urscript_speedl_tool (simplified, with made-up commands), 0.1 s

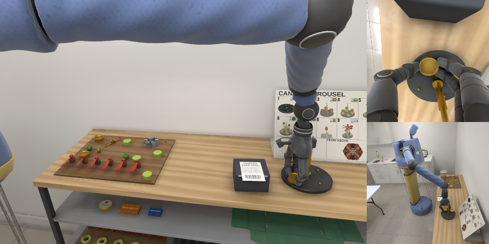R 386 600 802, 0 100 0, 6 0 100, 36, tips 0 -30 175, 15 30 177, -15 28 177. Base. Camera 638, -2 41 91, 100 5 0

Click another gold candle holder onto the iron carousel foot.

speedl(in_tool([0.001, -0.002, -0.011, 0.00, 0.00, 0.00]), a=5)
rq_move(191)
set_thumb([0.000, -0.016, -0.003])
set_index([0.000, 0.022, 0.001])
set_middle([0.000, 0.021, 0.001])
set_base([0.000, 0.000, 0.00])
